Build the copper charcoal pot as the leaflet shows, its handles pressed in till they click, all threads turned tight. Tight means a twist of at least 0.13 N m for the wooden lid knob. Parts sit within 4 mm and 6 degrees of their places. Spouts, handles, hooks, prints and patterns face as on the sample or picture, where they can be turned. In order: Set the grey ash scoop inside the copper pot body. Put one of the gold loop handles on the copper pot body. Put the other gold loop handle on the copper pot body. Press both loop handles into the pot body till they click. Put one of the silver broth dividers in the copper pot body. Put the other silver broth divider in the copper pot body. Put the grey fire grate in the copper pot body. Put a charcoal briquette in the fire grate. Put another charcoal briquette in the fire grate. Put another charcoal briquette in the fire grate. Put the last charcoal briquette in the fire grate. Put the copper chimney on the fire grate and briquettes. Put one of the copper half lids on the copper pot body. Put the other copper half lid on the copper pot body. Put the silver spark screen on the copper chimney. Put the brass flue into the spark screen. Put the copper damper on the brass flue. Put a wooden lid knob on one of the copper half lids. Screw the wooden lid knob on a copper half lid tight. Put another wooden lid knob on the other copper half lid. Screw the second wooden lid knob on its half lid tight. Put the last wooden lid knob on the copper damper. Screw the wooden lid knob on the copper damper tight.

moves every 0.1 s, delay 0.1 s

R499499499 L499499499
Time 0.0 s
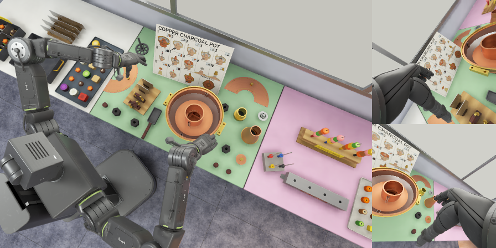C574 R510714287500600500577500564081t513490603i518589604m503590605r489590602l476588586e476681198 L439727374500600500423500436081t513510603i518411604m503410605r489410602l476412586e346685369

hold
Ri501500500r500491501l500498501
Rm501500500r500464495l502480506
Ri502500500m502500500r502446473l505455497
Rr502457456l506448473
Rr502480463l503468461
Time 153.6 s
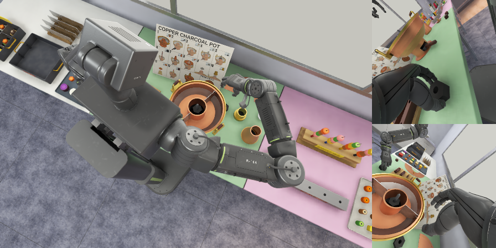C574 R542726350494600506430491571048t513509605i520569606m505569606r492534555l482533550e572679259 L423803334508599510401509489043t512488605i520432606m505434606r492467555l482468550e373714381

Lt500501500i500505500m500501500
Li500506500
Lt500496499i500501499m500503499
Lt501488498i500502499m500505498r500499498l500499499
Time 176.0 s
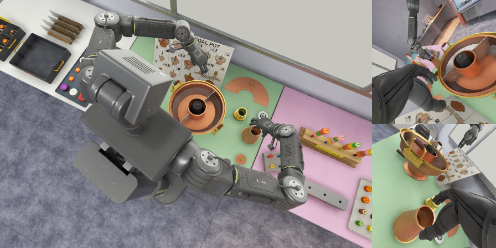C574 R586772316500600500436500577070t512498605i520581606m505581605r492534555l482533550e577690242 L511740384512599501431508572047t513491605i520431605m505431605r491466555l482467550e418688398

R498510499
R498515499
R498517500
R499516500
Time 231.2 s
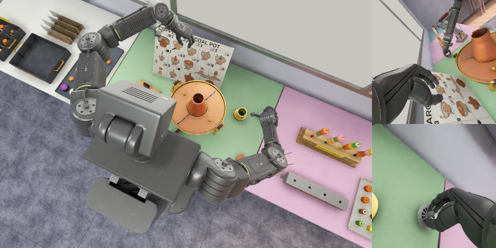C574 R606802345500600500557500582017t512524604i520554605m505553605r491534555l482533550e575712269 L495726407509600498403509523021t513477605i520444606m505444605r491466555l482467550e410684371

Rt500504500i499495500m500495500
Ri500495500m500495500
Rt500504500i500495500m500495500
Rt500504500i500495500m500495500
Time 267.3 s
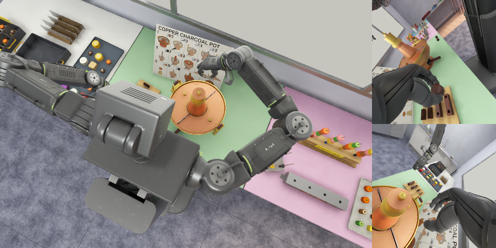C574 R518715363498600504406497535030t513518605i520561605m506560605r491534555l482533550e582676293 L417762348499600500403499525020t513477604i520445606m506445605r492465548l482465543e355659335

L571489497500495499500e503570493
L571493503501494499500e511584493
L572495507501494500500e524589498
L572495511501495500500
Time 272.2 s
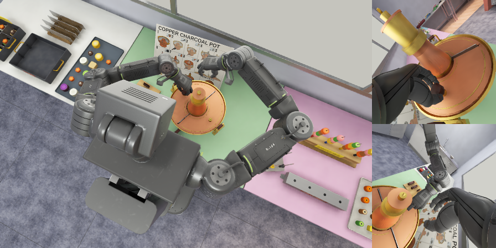C574 R518715363498600504406497535030t513518605i520561605m506560605r491534555l482533550e582676293 L493761363500600500414500551019t513477605i520445606m505446605r492464547l482465543e405713353

L499499500500538499500
L499499500500521500500
Lt500487496i499509497
hold
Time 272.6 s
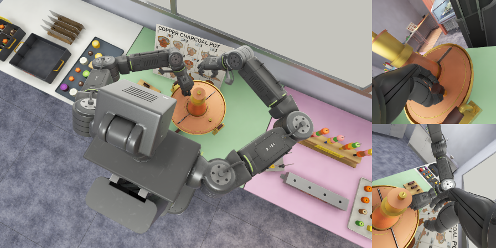C574 R518715363498600504406497535030t513518605i520561605m506560605r491534555l482533550e582676293 L493761363501600500448500586019t514477605i520445606m505446605r492464547l482465543e414705362

hold
hold
Lt500493498i499504499m500503499e501496503
L499499499500499500500t501500500i499500500m500501500
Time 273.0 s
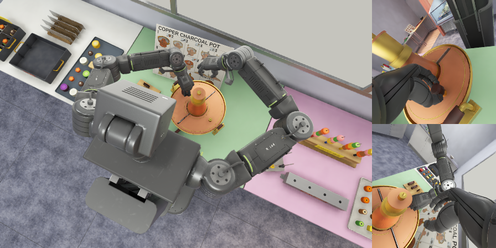C574 R518715363498600504406497535030t513518605i520561605m506560605r491534555l482533550e582676293 L493761363500600500449500586019t513477604i520445605m505446605r492464547l482465543e415705362

L499498498500498500500t500501500i500499500m500499500e499492505
L499498498500495500500t500501500i500498500m500498500e496492504
L499498498500478500500t500502500i500498500m500497500e483494501
L499499498500460500500t500502500i500497500m500497500
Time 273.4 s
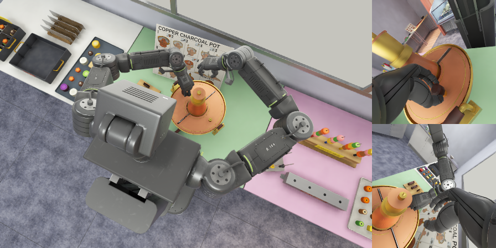C574 R518715363498600504406497535030t513518605i520561605m506560605r491534555l482533550e582676293 L493761363500600500447500585023t513480605i520444606m505445605r492464547l482465543e414703363

L499499498500445499500t500504500i500496500m500495500r500500501l500500501
L499499498500439499500t500503500r500501505l500502505
L499499498500436499500t500501500
L500498498500436499500r500501503l500501502
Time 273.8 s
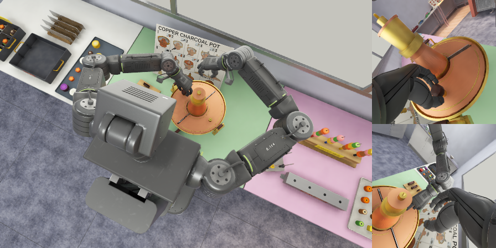C574 R518715362498600504406497535030t513518605i520561605m506560605r491534555l482533550e582676293 L493761363499600501408499540031t513483605i520439606m505439605r492465550l482467546e400704360

L501498498500436498500r500500502l501500501
L502498499500436498500l501500501
L501498500501436498500r500500502
L501498500501438499500l500500501
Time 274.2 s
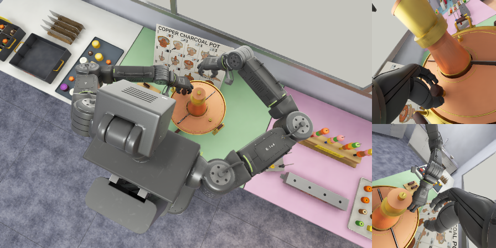C574 R518715363498600504406497535030t513518605i520561605m506560605r491534555l482533550e582676293 L493761362499600499405499470031t513483605i520439606m505439605r492466553l482467548e397712351

L500498500501455499500r500500502l500500502
L500499500501474499500
Lr500501501
L499500500
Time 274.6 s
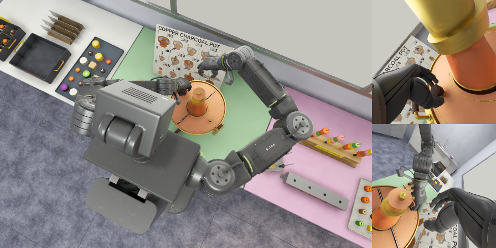C574 R518715362498600504406497535030t513518605i520561605m506560605r491534555l482533550e582676293 L493761362501600499428500430031t513483605i520439606m505439605r492466555l482467550e400720345

hold
hold
Lt500494500i500506500m500505500
L499500499500501500500
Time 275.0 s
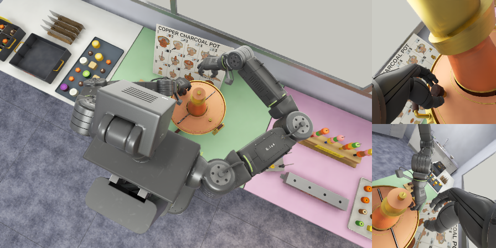C574 R518715363498600504406497535030t513518605i520561605m506560605r492534555l482533550e582676293 L493761363501600500430500428031t513483605i520439606m505439605r492467555l482467550e400720345

Li500506500m500505500
L499500500500502500500t500500499i500506500m500505500
Lt500497499i499502499m500501499
L499501499501505500500t501491498i499504499m500503499r500499499l500500499
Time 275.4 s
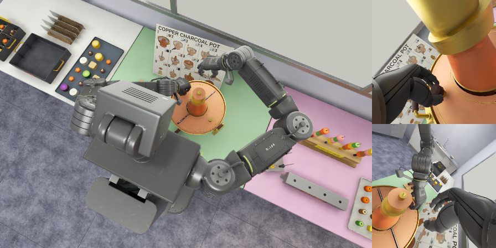C574 R518715363498600504406497535030t513518605i520561605m506560605r491534555l482533550e582676293 L493761363501600500430500429022t513479605i520445606m505443606r492467555l482467550e400720345

L499501499501522501500t501485497i499505498m500505498r500500497l500500498
L499500499501542501500t500490498i499504499m500503499l501500498
L499500499500557500500m500504499l501500498
L499499500499564499500t500491497i499505498m500505498r500500498l501500498
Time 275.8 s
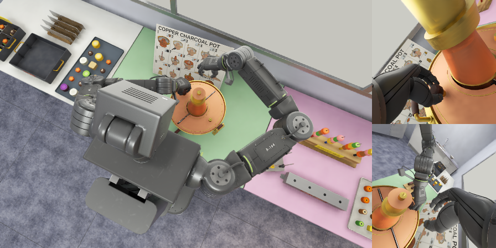C574 R518715362498600504406497535030t513518605i520561605m506560605r491534555l482533550e582676293 L493761362499600501412500452020t513477604i520445605m505444605r492466553l482467548e397713350

L499499501499565499500t500489497r500500498
L500498501500565499500t501488497i500506499m500506498r500500498l500500498
L500498501500565499500i500506499r500500498l500500498
L501498500500566499500t500489497r500500498
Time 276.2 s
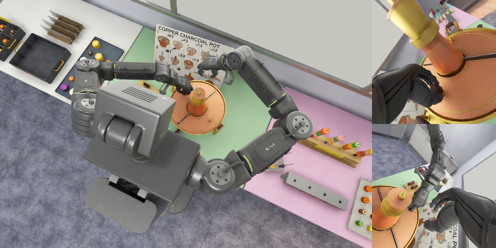C574 R518715363498600504406497535030t513518605i520561605m506560605r491534555l482533550e582676293 L493762363499600501403499523019t513476604i520446605m505444605r492467551l483467546e400702360

L501498500499567499500i499506498r500500498l500499498
L501498499499564499500
L501498498499547499500e539495509
Lr499499499l500499499
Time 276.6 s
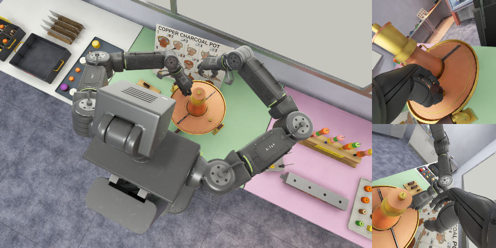C574 R518715363498600504406497535030t513518605i520561605m506560605r492534555l482533550e582676293 L493761363500600501442500582019t514476604i520446605m505444605r492467549l482466544e414701364

hold
Lt499490497i499504498m500505498
Lt498493498i499503499m500504498r500499499l500499499
hold
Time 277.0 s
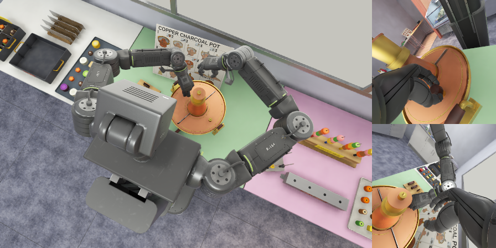C574 R518715363498600504406497535030t513518605i520561605m506560605r492534555l482533550e582676293 L493761363501600500455500589019t513477604i520446605m505444605r491466548l482465543e416700365

Lr500499499
Lt500496499i500502499m500502499
L500498499500499500500t501500500i500500499m500501500r500501501l500501500
Lt500501500i500499500m500499500r500501501e502495503
L501498499500498500500t500501500i500498500m500498500
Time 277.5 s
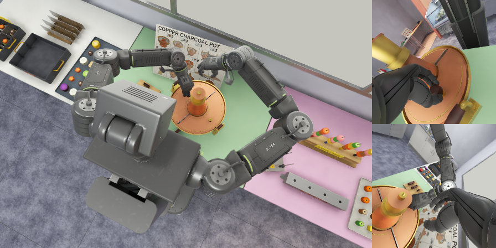C574 R518715363498600504406497535030t513518605i520561605m506560605r491534555l482533550e582676293 L493761363501600500455500589021t513478604i520446605m505443605r492465547l482465542e416700365

L502498499500487500500t500502500i500498500m500497500
L501499499500467500500t500502500i500497500m500497500
L500499499500449500500t500503500i500497500
L498499499500438500500
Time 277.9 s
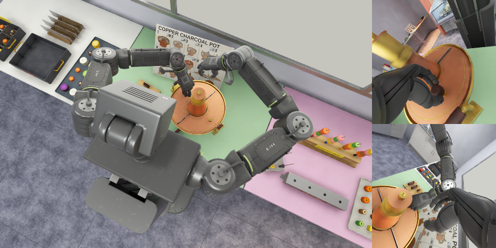C574 R518715363498600504406497535030t513518605i520561605m506560605r491534555l482533550e582676293 L494761363500600500437500578027t513481604i520442605m505440605r492466548l482466543e410699365

L499498498500434499500i500498500r500500501l501500501
L499499498499433499500r500500503l500501502
L500499497499434498500r500501503l501501505
L501498498500434498500i500499500r500500505
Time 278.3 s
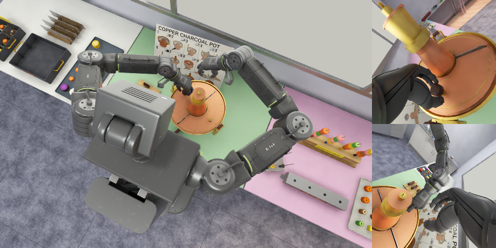C574 R518715362498600504406497535030t513518605i520561605m506560605r491534555l482533550e582676293 L493761363498600500401498516030t513482604i520440605m505439605r492466549l482466544e399701361

L501498499501433498500r500500504
L501498500501432499500e511541472
L500498501501442498500r500500502l500500501
L500498500502462499500l500500501
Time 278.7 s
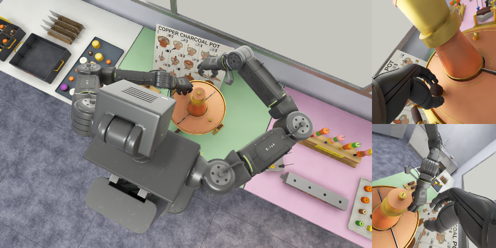C574 R518715363498600504406497535030t513518605i520561605m506560605r491534555l482533550e582676293 L494761362499600499412499453031t513482604i520439605m505439605r492466554l482467548e398710354

L500499500l500500501
L500500500501494500500r500500501l500500501
Ll500500501
L499499499
